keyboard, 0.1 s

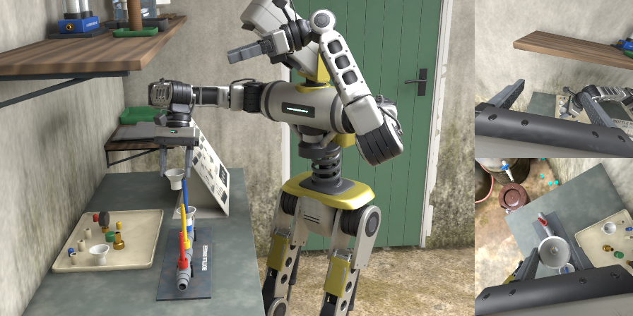R -179 460 1272, -8 93 -35, -98 0 22, 56. L -14 148 1177, -96 28 -3, -2 5 100, 110. Base. Camera 1529, -1 32 95, 100 3 0

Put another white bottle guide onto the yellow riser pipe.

R> d3 f9 w1 x8
